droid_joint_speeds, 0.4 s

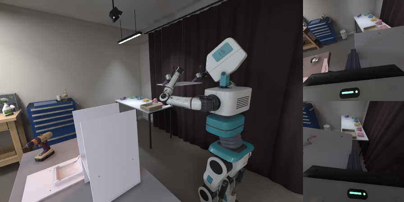R joints 101 48 -59 104 55 -92 -132, 609 -271 583, 86 -8 -50, -7 -100 4, 0. L joints 88 24 -42 101 35 -106 -136, 619 163 581, 87 3 -50, 2 -100 -3, 0. Torso joints 401. Base. Camera -468 967 703, 84 -50 -22, -52 -86 -3

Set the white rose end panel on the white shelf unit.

[0.01, 0.01, 0.01, 0.02, 0.01, -0.01, 0.01, 1.00, 0.01, 0.00, 0.01, 0.02, 0.01, -0.02, 0.01, 1.00, 0.000, 0.124, -0.003, -0.094]
